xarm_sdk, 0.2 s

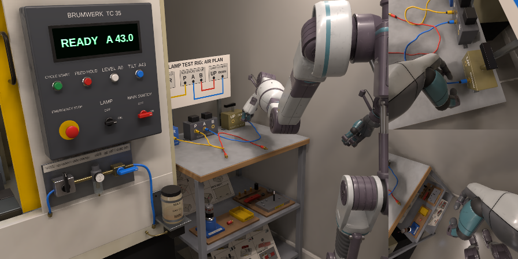R 351 67 89, -16 74 -66, 78 -31 -54, 15, tips 24 33 133, 26 83 135, 8 55 93. L 830 500 76, 66 7 -75, 67 -50 54, 16, tips 24 -33 133, 26 -83 135, 8 -54 93. Base. Camera -1240 341 645, 93 22 -29, 21 -98 -5
right.set_servo_cartesian([350.9, 66.7, 89.4, -140.5, -31.8, 44.6])
right.set_gripper_position(109)
right.move_thumb(23.6, 33.3, 133.0)
right.move_index(25.6, 83.2, 135.2)
right.move_middle(8.2, 54.7, 93.2)
left.set_servo_cartesian([830.2, 499.9, 76.0, 144.1, -22.3, 68.7])
left.set_gripper_position(111)
left.move_thumb(24.5, -33.0, 133.3)
left.move_index(26.1, -83.4, 134.9)
left.move_middle(8.3, -54.4, 93.1)
base.move(0.0, 0.0, 0.0)

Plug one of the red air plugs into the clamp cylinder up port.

right.set_servo_cartesian([351.0, 66.8, 89.4, -140.5, -31.8, 44.6])
right.set_gripper_position(111)
right.move_thumb(23.7, 33.4, 132.9)
right.move_index(25.8, 83.4, 135.7)
right.move_middle(8.1, 54.7, 93.1)
left.set_servo_cartesian([829.7, 500.1, 77.4, 144.5, -22.4, 64.8])
left.set_gripper_position(121)
left.move_thumb(24.6, -32.7, 133.2)
left.move_index(26.1, -84.4, 134.9)
left.move_middle(8.3, -54.3, 93.6)
base.move(0.0, 0.1, 0.0)
